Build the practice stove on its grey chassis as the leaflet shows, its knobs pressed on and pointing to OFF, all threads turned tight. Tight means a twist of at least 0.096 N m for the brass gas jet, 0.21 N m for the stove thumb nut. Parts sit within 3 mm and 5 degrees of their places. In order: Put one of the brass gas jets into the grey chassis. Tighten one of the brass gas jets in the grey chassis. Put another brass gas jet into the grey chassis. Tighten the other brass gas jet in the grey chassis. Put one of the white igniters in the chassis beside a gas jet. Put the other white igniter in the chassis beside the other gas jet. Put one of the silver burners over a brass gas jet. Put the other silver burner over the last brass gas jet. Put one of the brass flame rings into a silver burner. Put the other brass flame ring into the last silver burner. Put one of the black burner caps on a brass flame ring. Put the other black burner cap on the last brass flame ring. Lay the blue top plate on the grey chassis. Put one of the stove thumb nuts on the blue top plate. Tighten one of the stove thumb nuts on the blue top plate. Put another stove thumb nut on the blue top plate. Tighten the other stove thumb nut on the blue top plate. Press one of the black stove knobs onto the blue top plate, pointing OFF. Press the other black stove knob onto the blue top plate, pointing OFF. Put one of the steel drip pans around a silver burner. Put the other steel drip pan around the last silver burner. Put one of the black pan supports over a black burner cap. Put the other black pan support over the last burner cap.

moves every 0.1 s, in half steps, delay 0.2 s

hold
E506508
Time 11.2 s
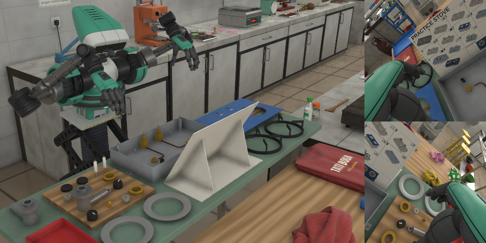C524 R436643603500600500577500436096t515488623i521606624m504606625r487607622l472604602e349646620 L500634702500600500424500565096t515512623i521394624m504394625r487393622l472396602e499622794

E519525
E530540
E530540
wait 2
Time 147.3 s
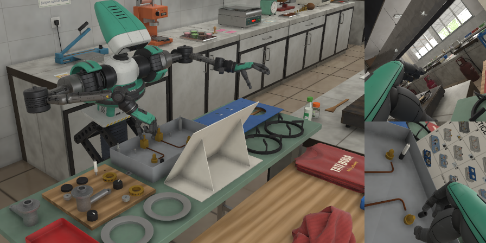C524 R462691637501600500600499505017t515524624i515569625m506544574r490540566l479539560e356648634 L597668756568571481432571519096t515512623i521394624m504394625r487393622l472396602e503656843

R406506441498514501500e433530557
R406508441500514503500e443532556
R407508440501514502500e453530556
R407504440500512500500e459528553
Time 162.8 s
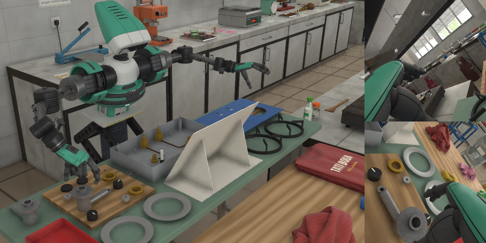C524 R415689551501600500599499490092t515493624i524600626m506600625r490540566l478539559e367648629 L597668756568571481432571519096t515512623i521394624m504394625r487393622l472396602e503656843

hold
R500520500500498500500
R503538500
R503542500500498500500
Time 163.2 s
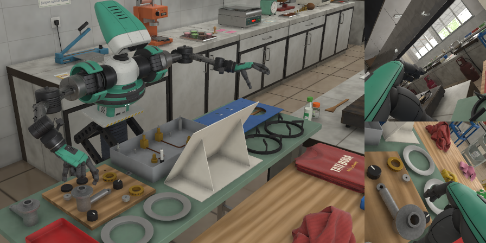C524 R414689550500600500599500490092t515493624i524600626m506600625r490540566l478539559e369647629 L597668756568571481432571519096t515512623i521394624m504394625r487393622l472396602e503656843

R501534502
R500530500
R498528501
R500518500
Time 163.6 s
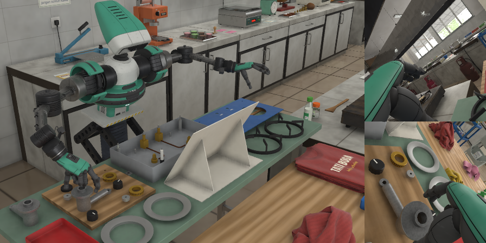C524 R415697550500600500600500491092t515493624i524600626m506600625r490540566l478539559e369650629 L597668756568571481432571519096t515512623i521394624m504394625r487393622l472396602e503656843

hold
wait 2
Rt500504500i500499499m500497500
Rt500506500i500497499m500495500
Rt500506500i500497500
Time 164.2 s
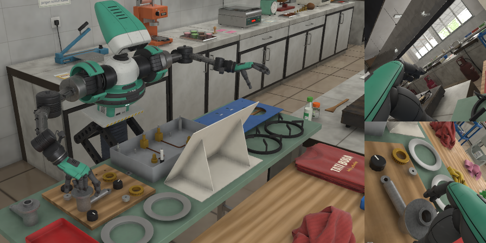C524 R415700550500600500600500491092t515493624i524600626m506600625r490540566l478539559e369651629 L597668756568571481432571519096t515512623i521394624m504394625r487393622l472396602e503656843

Rt500505500i500495500m500495500
Rt500506500i500495500m500495500
Rt500506500i500496500m500495500
Rt500505500i500495500m500495500
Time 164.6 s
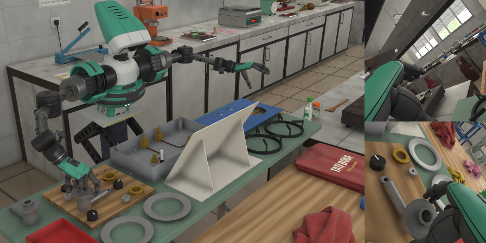C524 R415700550500600500600500491080t515500624i524596626m506594625r490540566l478539559e369651629 L597668756568571481432571519096t515512623i521394624m504394625r487393622l472396602e503656843

Rt501500500i500495500m500495500
Rt500499500i500495500m501500500
Rt500506500i500499500m500499500r500500499
Rt500515500i500498500m500496499r500500497l501501498
